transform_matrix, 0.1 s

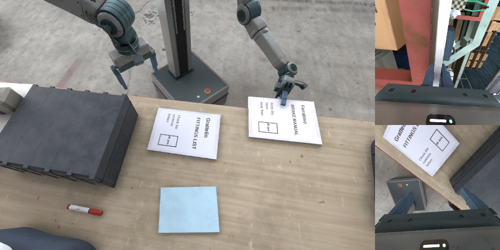R 401 -456 953, 0 0 -100, 0 -100 0, 110. L 711 39 697, 57 -82 0, 0 0 100, 15. Camera 868 -562 1433, -40 23 -89, 58 81 -5
right matrix: 1.000 0.002 -0.002 0.401 0.002 -1.000 0.002 -0.456 -0.002 -0.002 -1.000 0.953; gripper: 0.110
left matrix: 0.823 0.002 0.567 0.711 0.568 -0.002 -0.823 0.039 -0.001 1.000 -0.003 0.697; gripper: 0.015

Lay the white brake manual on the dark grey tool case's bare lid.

right matrix: 1.000 0.001 -0.001 0.401 0.001 -1.000 0.001 -0.456 -0.001 -0.001 -1.000 0.953
left matrix: 0.823 0.003 0.568 0.711 0.568 -0.003 -0.823 0.039 -0.001 1.000 -0.004 0.697; gripper: 0.000
